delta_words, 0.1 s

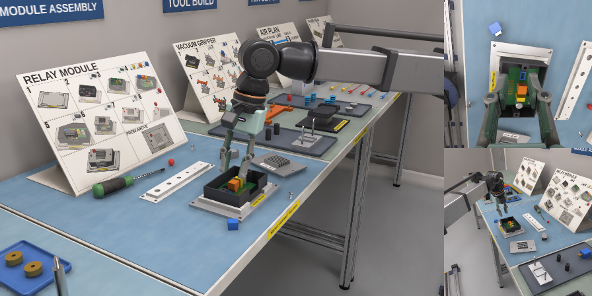R 23 349 774, -20 98 -4, -92 -17 36, 28. Camera 446, 0 37 93, 100 1 0

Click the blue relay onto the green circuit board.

R left 1 down 2 near 33 tipaway 16 ccw 5 tipright 3
